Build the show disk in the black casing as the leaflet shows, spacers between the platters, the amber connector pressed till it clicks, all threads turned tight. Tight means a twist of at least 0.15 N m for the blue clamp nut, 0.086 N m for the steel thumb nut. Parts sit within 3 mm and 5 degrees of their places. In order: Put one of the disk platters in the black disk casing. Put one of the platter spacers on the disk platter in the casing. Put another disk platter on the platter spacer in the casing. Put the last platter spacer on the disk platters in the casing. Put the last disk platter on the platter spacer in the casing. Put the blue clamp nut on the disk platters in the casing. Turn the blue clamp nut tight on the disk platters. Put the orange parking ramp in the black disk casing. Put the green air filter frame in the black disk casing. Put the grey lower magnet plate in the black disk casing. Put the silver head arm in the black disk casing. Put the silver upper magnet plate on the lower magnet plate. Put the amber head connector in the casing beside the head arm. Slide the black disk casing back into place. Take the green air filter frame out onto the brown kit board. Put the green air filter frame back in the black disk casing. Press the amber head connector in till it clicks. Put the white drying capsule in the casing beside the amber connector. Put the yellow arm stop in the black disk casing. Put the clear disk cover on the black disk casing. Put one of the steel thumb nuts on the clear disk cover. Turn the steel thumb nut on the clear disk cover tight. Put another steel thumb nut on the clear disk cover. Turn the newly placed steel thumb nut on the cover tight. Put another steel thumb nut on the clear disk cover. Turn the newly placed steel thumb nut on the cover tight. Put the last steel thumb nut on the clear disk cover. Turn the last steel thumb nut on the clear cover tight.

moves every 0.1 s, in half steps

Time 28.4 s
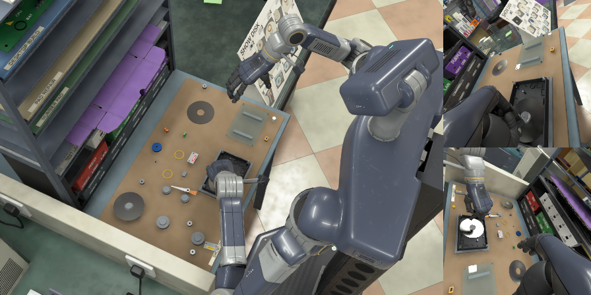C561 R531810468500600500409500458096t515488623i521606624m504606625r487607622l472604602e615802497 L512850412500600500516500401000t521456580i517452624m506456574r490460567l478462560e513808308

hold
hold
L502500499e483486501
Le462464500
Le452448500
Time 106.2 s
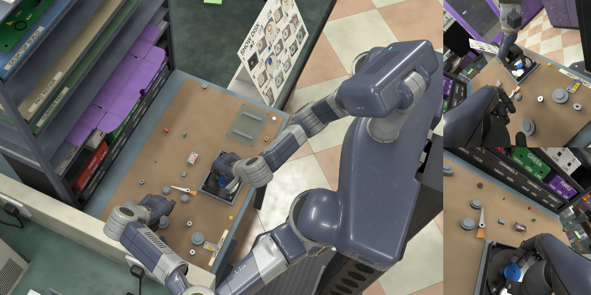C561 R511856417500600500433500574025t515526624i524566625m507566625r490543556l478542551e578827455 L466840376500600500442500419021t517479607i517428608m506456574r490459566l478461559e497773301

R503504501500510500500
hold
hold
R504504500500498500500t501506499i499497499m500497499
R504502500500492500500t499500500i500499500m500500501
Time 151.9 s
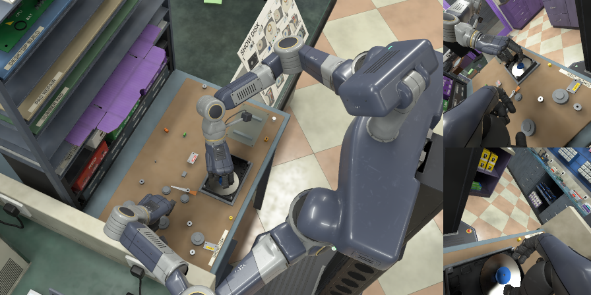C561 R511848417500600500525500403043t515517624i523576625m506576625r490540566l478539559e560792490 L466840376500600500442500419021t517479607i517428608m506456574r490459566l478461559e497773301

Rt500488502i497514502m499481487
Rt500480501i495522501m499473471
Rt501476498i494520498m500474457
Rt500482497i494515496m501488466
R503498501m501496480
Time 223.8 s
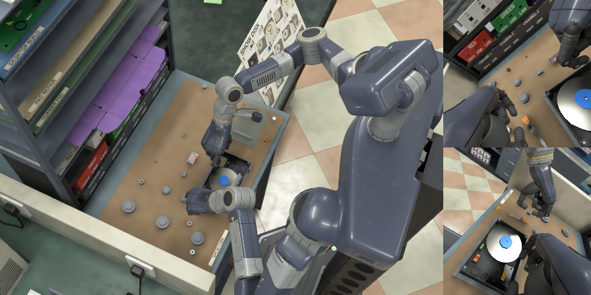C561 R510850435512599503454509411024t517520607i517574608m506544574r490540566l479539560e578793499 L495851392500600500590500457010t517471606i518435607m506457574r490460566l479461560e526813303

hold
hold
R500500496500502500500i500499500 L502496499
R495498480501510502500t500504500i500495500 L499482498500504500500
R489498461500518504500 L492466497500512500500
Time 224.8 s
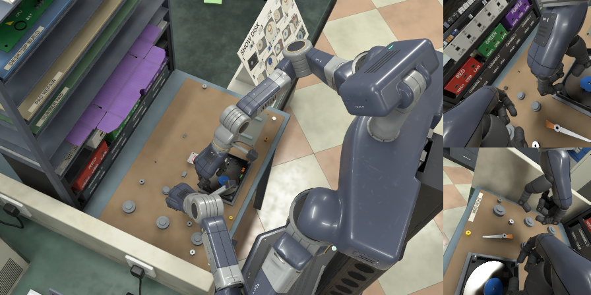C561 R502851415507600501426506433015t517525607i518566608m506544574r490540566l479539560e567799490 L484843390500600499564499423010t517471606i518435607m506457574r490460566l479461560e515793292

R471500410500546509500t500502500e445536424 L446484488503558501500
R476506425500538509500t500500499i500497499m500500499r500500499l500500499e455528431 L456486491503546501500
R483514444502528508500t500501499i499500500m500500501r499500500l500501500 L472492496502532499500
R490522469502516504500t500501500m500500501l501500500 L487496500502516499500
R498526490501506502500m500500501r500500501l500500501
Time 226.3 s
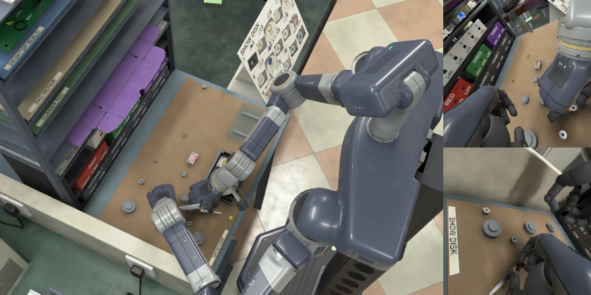C561 R496862394500600500406500466011t517529607i517566608m506543575r490540566l478539560e560810471 L472840387500600500525500403010t517471606i518435607m506457574r490460566l479461560e509782291

hold
Rt500504500i500496500
Rt500505500i500495500
hold
Ri500495500
Ri500495500
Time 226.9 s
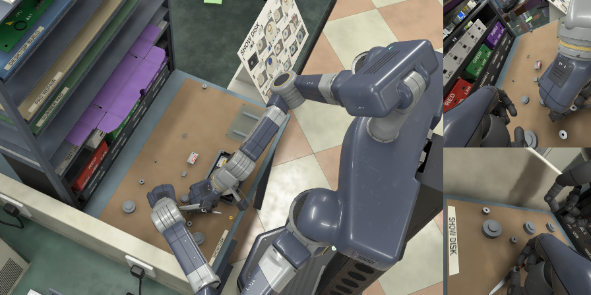C561 R495862394500600500406500466003t517534607i518560608m506543575r490540566l478539560e560810471 L472840387500600500525500403010t517471606i518435607m506457574r490460566l479461560e509782291

Rt500501500i500495500
Rt501502500i501495500
Rt500502500i500499500
Rt500501498i500498498m500500499r500500499l501500499
Rt501503497i501496497m500500497r500500497l501500497
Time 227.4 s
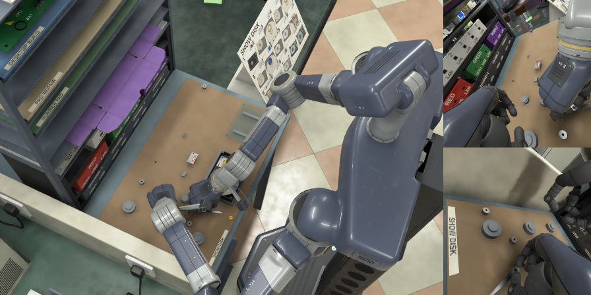C561 R495862394500600500406500466001t517534606i518557608m506543574r490540566l479539559e560810471 L472840387500600500525500403010t517471606i518435607m506457574r490460566l479461560e509782291

hold
R503500501i501496498m500500497r500500497l501500497
Rm500500497r500500497l500500497
Rt500503499m500500497r500500497
Rm500500497r500500497l500500498
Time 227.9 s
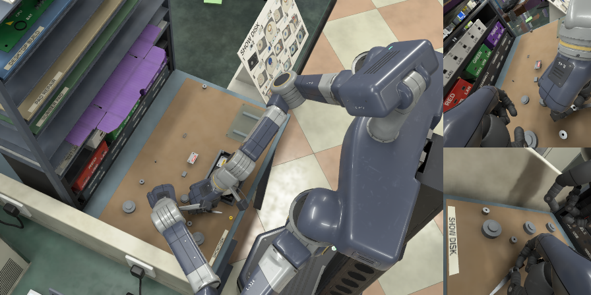C561 R495862394500600500406500466001t518534606i519557608m506544570r490540561l479539555e560810471 L472840387500600500525500403010t517471606i518435607m506457574r490460566l479461560e509782291

R503498501
R503492501m500500497r500501498l500501498
R503484501
R503468501e487484506
R505456506t500504498m500501498r499501499l500501499
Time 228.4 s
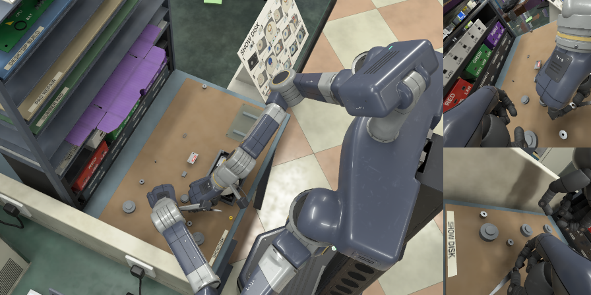C561 R495857394500600500406500466001t518534606i519556608m506544566r490541558l479540553e559809472 L472840387500600500525500403010t517471606i518435607m506457574r490460566l479461560e509781291

R517458532
R530464561
R544480585e563494566 L503498503
R550494598e580490573
R552498604e592486570
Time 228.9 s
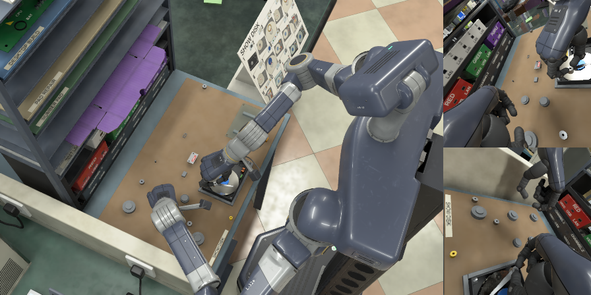C561 R505851414499600500406499467001t518534606i519556608m506545564r490541558l478541552e572807486 L472840387500600500525500403010t517471606i518435607m506457574r490460566l479461560e508782291

R551500602e594478565
R546502589e583472552
R537506571e569472539
R524516546
R514522525
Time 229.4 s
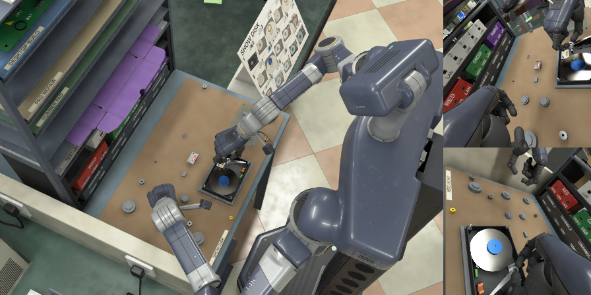C561 R514854433500600500406500466001t518534606i519556608m506545564r490541558l478541552e594801498 L472840387500600500525500403010t517471606i518435607m506457574r490460566l479461560e509781291

R507516510
hold
hold
hold
R502500499499516498500
R501502502497532495500
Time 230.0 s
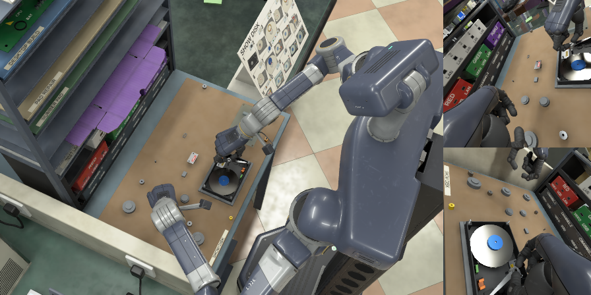C561 R515855434501600500404501471001t518534606i519556608m506545564r490541558l478541552e595803497 L472840387500600500525500403010t517471606i518435607m506457574r490460566l479461560e508781291

R501502502497538495500
R500502500497540495500
R500504500498530496500
R501506502499516498500
hold
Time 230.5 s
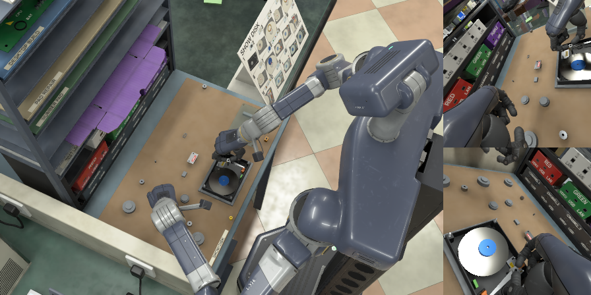C561 R514856434504600496400504499001t518534606i519556608m506545564r490541558l478541552e597812490 L472840387500600500525500403010t517471606i518435607m506457574r490460566l479461560e508781291

hold
R502502499
R502504499
R504504498
R503504501
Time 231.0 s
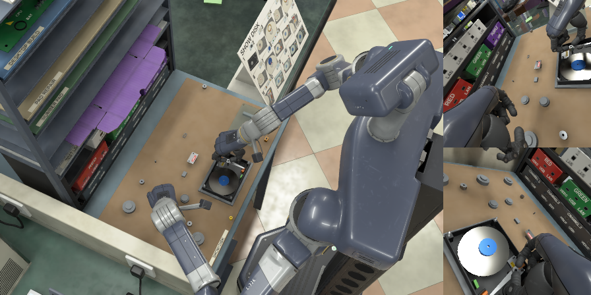C561 R514858434505600496400505500001t518534606i519556608m506545564r490541558l478541552e597812489 L472840387500600500525500403010t517471606i518435607m506457574r490460566l479461560e508781291

R503506501
R502508499
R502510499
R503512501
R503508501
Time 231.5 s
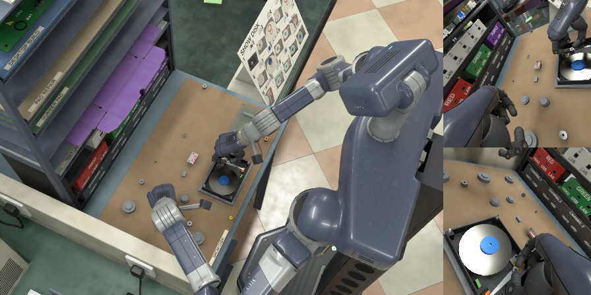C561 R514860434505600496400505500001t518534606i519556608m506545564r490541558l478541552e597813489 L472840387500600500525500403010t517471606i518435607m506457574r490460566l479461560e508781291

hold
hold
hold
Rt500503499i500498500
Rt500501500i500499500
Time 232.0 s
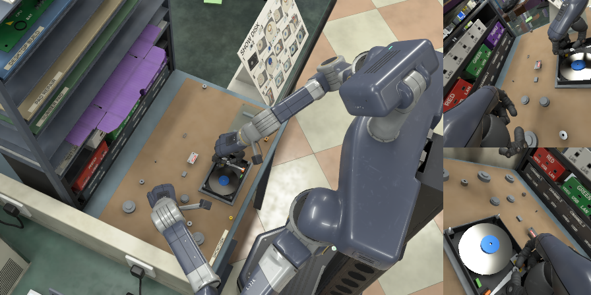C561 R514861434505600496400505500001t518534606i519557608m506545564r490541558l478541552e597813489 L472840387500600500525500403010t517471606i518435607m506457574r490460566l479461560e508782291

Rt500499500i500501500
Rt500497501i500503500
Rt500495500i500504499
Rt500498500i499505500m500499504r500499502l500500502
Rm500499505r500499504
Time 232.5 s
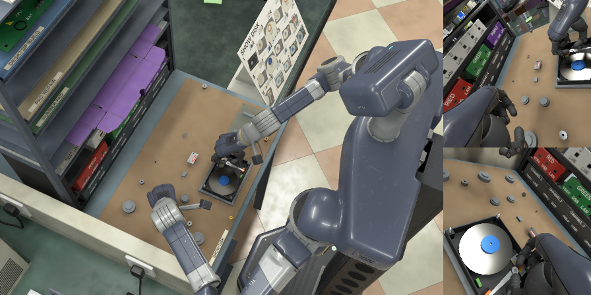C561 R514861434504600496400504500006t518531607i519560607m506544566r490541559l478541553e598813489 L472840387500600500525500403010t517471606i518435607m506457574r490460566l479461560e508781291

Ri499504501
R501498502i499504501l500500502
R501490502
R501480502l500499501
R502470499m500500501r500500501e489490509
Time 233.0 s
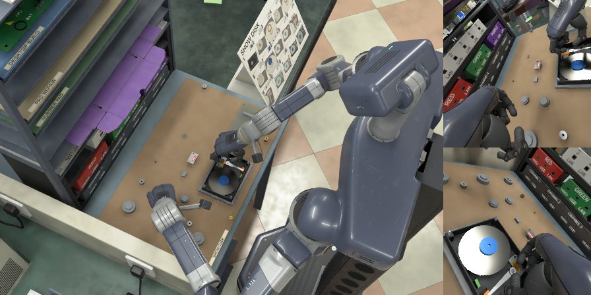C561 R514858434504600496400504500008t518531607i518564608m506544569r490540562l478540556e597812489 L471840387500600500525500403010t517471606i518435607m506457574r490460566l479461560e508782291

R504464498i500499500m500500503r500500502l501500501
R504462498m500500504l501500502
R502470499r500500502
R503484501m500500502r500500502l500500502
Rr500500502
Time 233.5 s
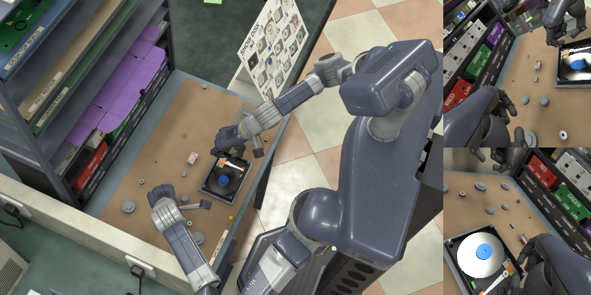C561 R514850434504600496400504500007t518531607i518563608m506543573r490540565l478540558e595810491 L472840387500600500525500403010t517471606i518435607m506457574r490460566l479461560e508781291

Rm500500501l500500501
hold
R497500499500494500500t499493500i499506499l501499501
R485500500500480500500t498486501i498515499
R471500504499464503500
R456502509499450503500t498491501
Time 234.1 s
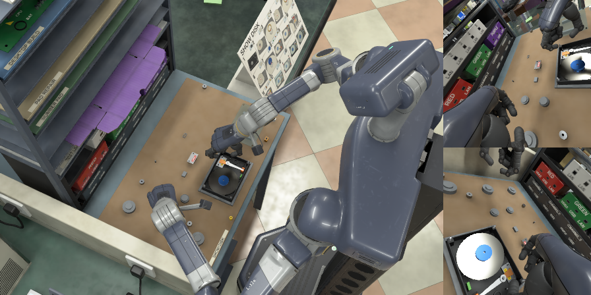C561 R511851434505600497401504485025t516520607i516576607m506543574r490540566l479539559e592807494 L472840387500600500525500403010t517471606i518435607m506457574r490460566l479461560e508781291

R447502509500438504500t499496499
R444498508500434504500
R442498509500434504500t501499499
R441498510500434504500
R442500509498436505500
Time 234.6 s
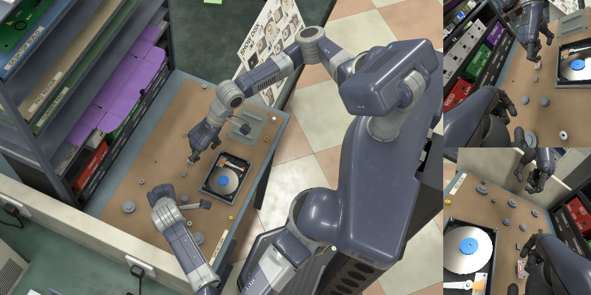C561 R495851437503600500428503431030t516516607i516578607m506543574r490540566l479539559e575791499 L472840387500600500525500403010t517471606i518435607m506457574r490460566l479461560e508781291

R448504506498440505500
R460512503500450504500
R478522501500472504500
R496524500499490503500
R503514501
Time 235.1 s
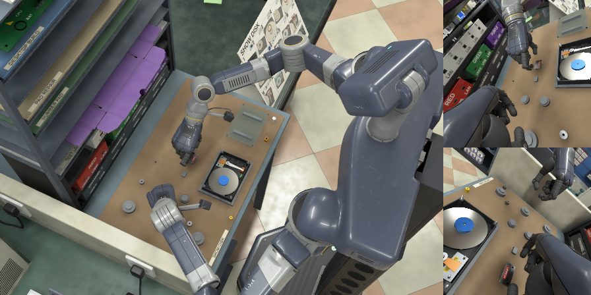C561 R485856438500600500457500410030t516516607i516578607m506543574r490540566l479539559e564793492 L471840387500600500525500403010t517471606i518435607m506457574r490460566l479461560e509781291

hold
hold
R503500501
R503504501
R503518501e496502495
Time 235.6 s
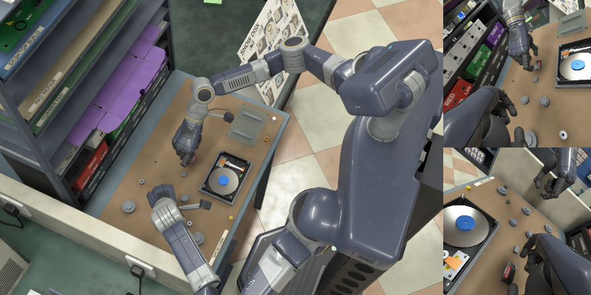C561 R485857438500600500457500410030t516516607i516578607m506543574r490540566l479539559e564794492 L471840387500600500525500403010t517471606i518435607m506457574r490460566l479461560e509781291

R503526501
R504524500
R503518501
R502508499
hold
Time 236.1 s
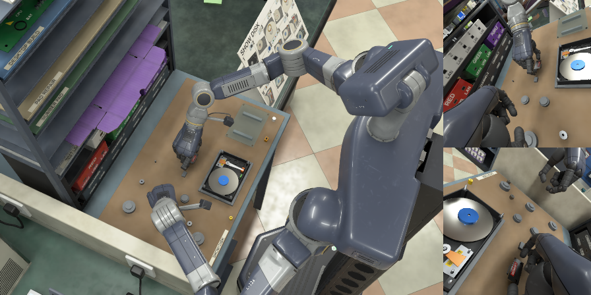C561 R485862438500600500457500410030t516516607i516578607m506543574r490540566l479539559e564796490 L472840387500600500525500403010t517471606i518435607m506457574r490460566l479461560e509781291

hold
R503498501500498500500t500505499i500495500
hold
Ri501495500
Rt501503500i501495500
Ri501495500
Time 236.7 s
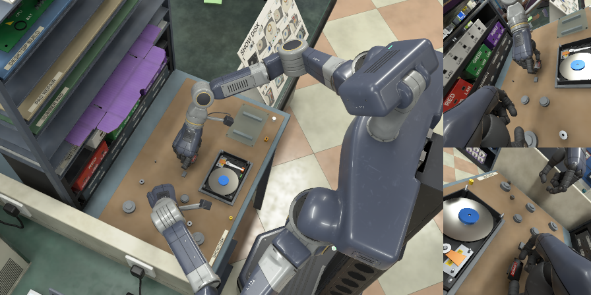C561 R485862438500600500457500410022t516521606i517572607m506543574r490540566l479539559e564795490 L472840387500600500525500403010t517471606i518435607m506457574r490460566l479461560e509781291

Ri500495500
Rt500498500i500499500
Rt499501499i500498499m500500499r500500499l500500499
Rt499503499i500497498m500500497r500500497l500500497
Rt500504499i501496499
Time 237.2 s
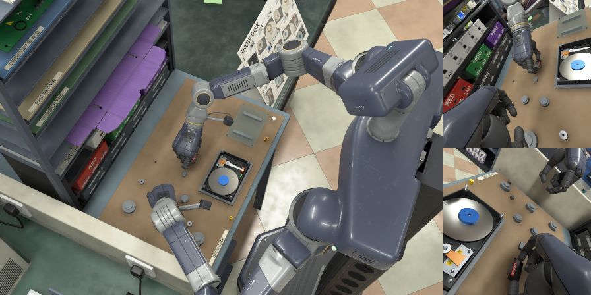C561 R485862438500600500457500409021t516521606i517570607m506543573r490540565l479539558e564795490 L472840387500600500525500403010t517471606i518435607m506457574r490460566l479461560e509781291

Ri501495499m500500497r500500497
Rm500500497r500500497l501501498
Rm500500497l501501498
R502498499m500500497r500500497l501501498
R502490499m500500497r500501497l500500498
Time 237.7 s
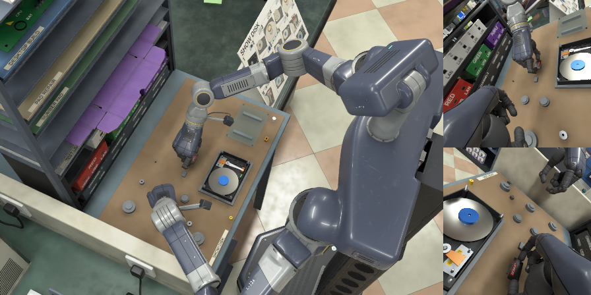C561 R485862438500600500457500410021t517521607i517571608m506543568r490540561l479540555e564795490 L472840387500600500525500403010t517471606i518435607m506457574r490460566l479461560e509781291

R504476500
R509460500m500501498l500501498
R525456497502500499500
R563466493504500498500m500501498r500501499e536482534
R592482489505500497500e556486540
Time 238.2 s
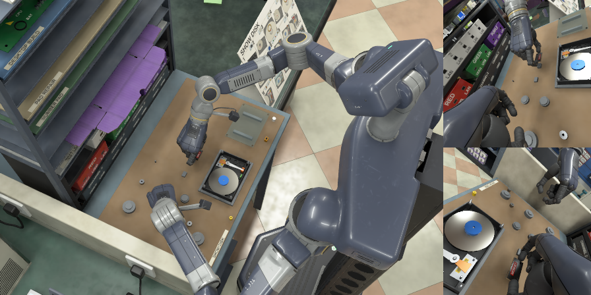C561 R492853437501600501457502409021t517522607i517571608m506545565r490541558l479541552e569792495 L471840387501600500525500403010t517471606i518435607m506457574r490460566l479461560e509781291

R598494488505500497500e559496532
R579506490504500498500e547502520
R548520493
R522524496501500497500
R508514498
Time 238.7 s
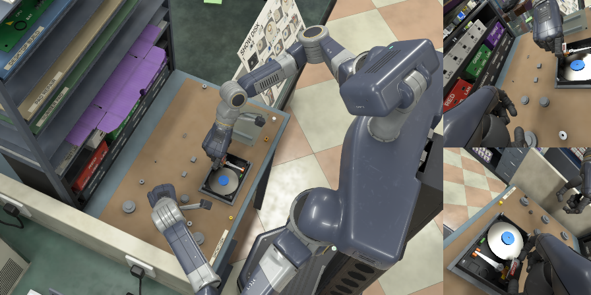C561 R509856435502600505457505410021t517522607i517571608m506545564r490542558l479541552e580793500 L472840387500600500525500403010t517471606i518435607m506457574r490460566l479461560e509781291

hold
hold
hold
R503504501497498497500
R502508504495498494500
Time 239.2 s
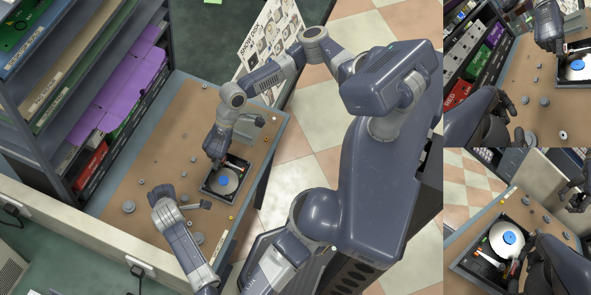C561 R509857435503600504458505409021t517522607i517571608m506545564r490542558l479541552e580793500 L472840387500600500525500403010t517471606i518435607m506457574r490460566l479461560e509781291

hold
R500500500499500498500
R502500499
R504502498
R504502500
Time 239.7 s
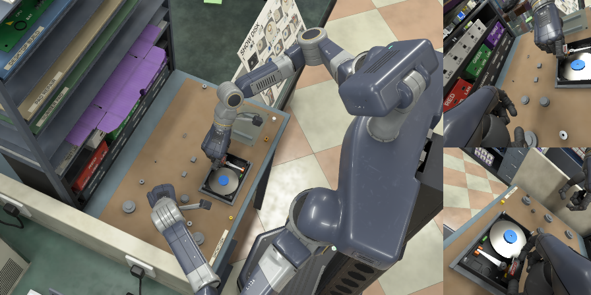C561 R509858436506600502458505409021t517522607i517571608m506545564r490542558l479541552e579794499 L472840387500600500525500403010t517471606i518435607m506457574r490460566l479461560e509781291

R503502501
hold
R502502499
R502504499
R502504499
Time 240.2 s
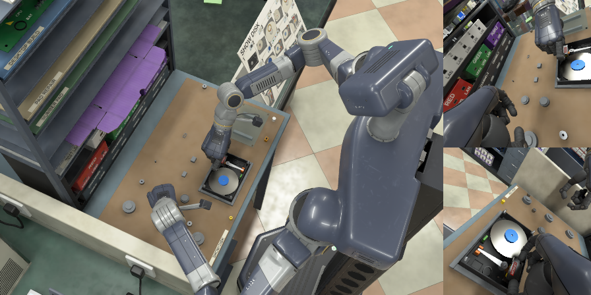C561 R509859436506600502458504409021t517522607i517571608m506545564r490542558l479541552e579794499 L472840387500600500525500403010t517471606i518435607m506457574r490460566l479461560e509781291

R503504501
R503504501
hold
hold
Rt500502499i501496498
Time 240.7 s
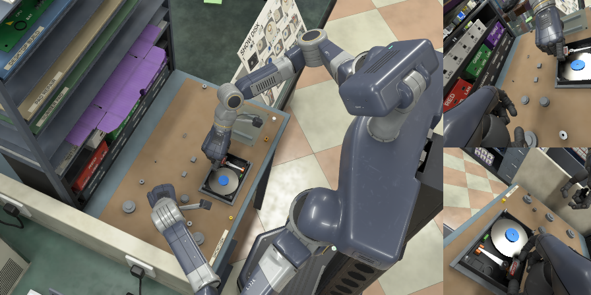C561 R509860436506600502458505409021t517522607i517571608m506545564r490542558l479541552e579795499 L472840387500600500525500403010t517471606i518435607m506457574r490460566l479461560e509781291

Rt500501500i500499500
Rt500499500i500501500
Rt500497500i500502500
Ri500503500
hold
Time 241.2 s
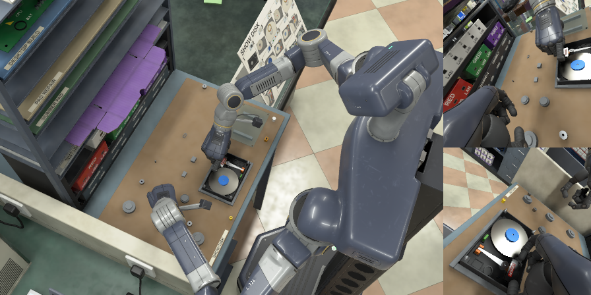C561 R509860436506600502458505409024t517520606i517573608m506545564r490542558l479541552e579795499 L472840387500600500525500403010t517471606i518435607m506457574r490460566l479461560e509781291

R503498501t499498500
R503492501
R503484501
R502474499i499501500m500500502r500500501l500499501
R502468499t500501500m500499503r500500502l500499502
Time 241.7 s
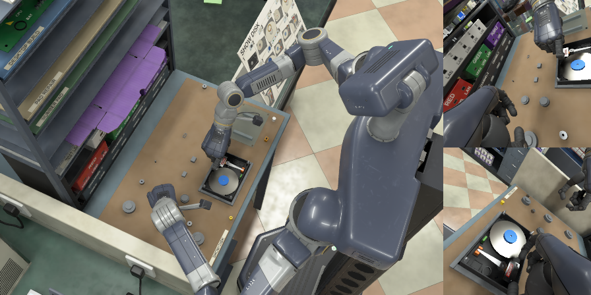C561 R509857436506600503458505409026t516518606i517574608m506545564r490542558l479541552e579793500 L472840387500600500525500403010t517471606i518435607m506457574r490460566l479461560e509781291

R502466499m500499506r500499504l500498503e495482509
R502468499i500500499m500500506r500499504l501498503e495482509
R502480499m500500506r500499505l501498503e495488504
Rr500499504l501499503
Rm500500503r500500502l500500502
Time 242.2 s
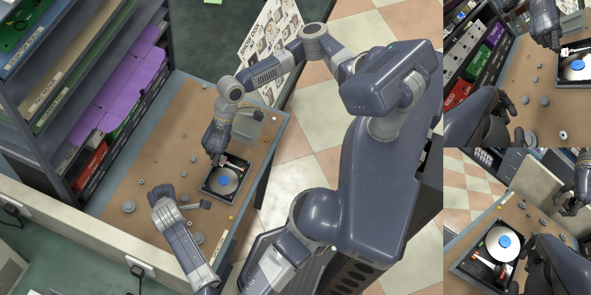C561 R509850436506600502458505409025t516519606i516574607m506544573r490540564l479538557e579790501 L472840387500600500525500403010t517471606i518435607m506457574r490460566l479461560e509781291

Rr500500502
R505498502t500503500i500496500m500500501l500501502 L502498499500504500500
R519498509t501504500i501495500 L503498501500520500500
R540500519499502503500 L503498501501538502500
R562500533500504504500i500495500 L503500501500556500500
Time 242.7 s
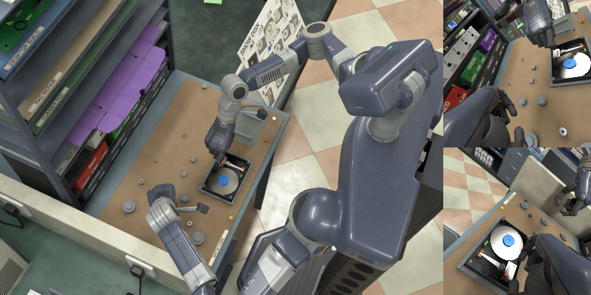C561 R512850437505600502458504409020t517522606i517571607m506544574r490540566l479539559e584790503 L471840387500600500515500401010t517471606i518435607m506457574r490460566l479461560e507782293

R577500544500504504500t500501500i500496500 L504498500500570500500e467502537
R586502548500504504500t500503500e612496514 L504498500500574500500
R591502550501504506500t500503500e619490505 L502498499500572500500
R591500548500504504500t500501500e621486495 L500498500500558500500
R585502545500504504500t500501499i500497499m500500499r500500499l500500499e612486486 L500498500500540500500
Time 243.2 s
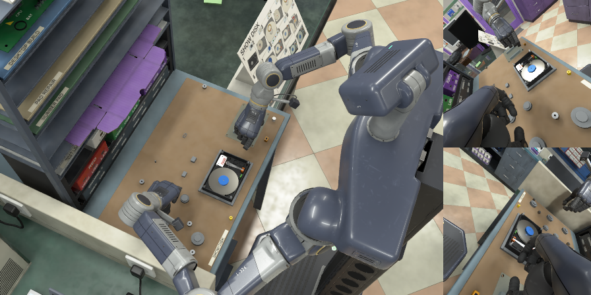C561 R536851451499600502454501411014t517526606i517566607m506544574r490540566l479539560e615789505 L472840387500600500449500414010t517471606i518435607m506457574r490460566l479461560e498782303

R570508538500502504500t500502500i500500501m499500500r499500500l500499500e590488480 L502498499500520500500
R552516527499502503500t500502500i500499500m500500499l500500499
R530524513i500501501m500500501l500500501
R511530504
R501520502r501500500
